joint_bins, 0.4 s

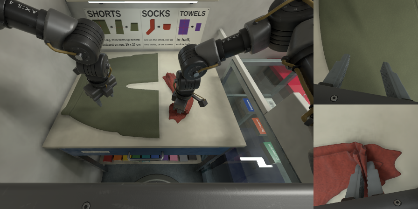R joints 104 11 -123 109 -58 1 118, 475 -112 162, 4 -2 -100, -92 38 -5, 7. L joints 117 21 -127 120 -65 3 -123, 479 226 245, 12 17 -98, 81 -59 0, 56. Torso joints 676. Base. Head 0 54. Camera 123 0 701, 58 0 -81, 0 -100 0

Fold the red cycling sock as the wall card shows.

145 113 129 152 107 98 164 14 128 128 128 127 128 128 128 129 128 128 128 128 128 128
